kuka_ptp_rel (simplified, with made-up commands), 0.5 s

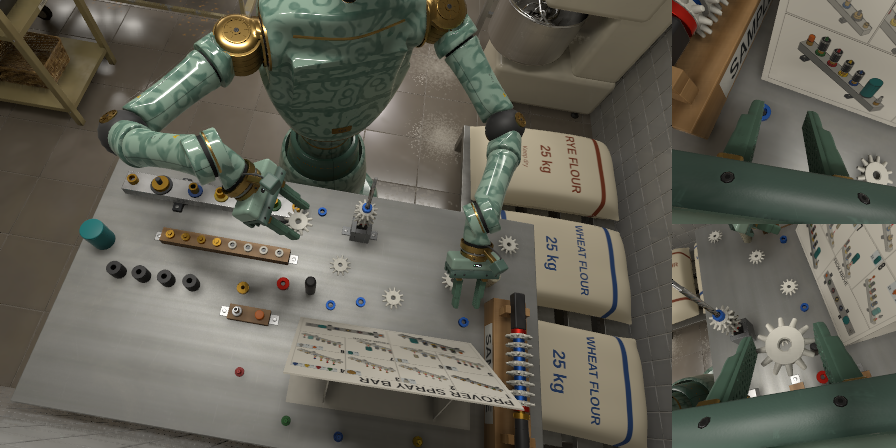R joints 89 61 -50 110 -104 90 -37, 522 -212 308, 35 60 -72, 87 -50 0, 55. L joints 73 26 -61 78 -159 70 13, 723 136 93, 68 -20 -71, -27 -96 1, 38. Torso joints 256. Base. Camera 850 -275 1029, -38 17 -91, 27 96 6

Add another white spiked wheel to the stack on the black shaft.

R: PTP_REL {A1 9.48, A2 -14.06, A3 -0.78, A4 -0.95, A5 1.96, A6 6.57, A7 0.84}
R: GRIP(45.1)
L: PTP_REL {A1 3.17, A2 -3.20, A3 -6.97, A4 -10.26, A5 0.24, A6 -6.07, A7 8.93}
SET_torso({t1 -0.8})
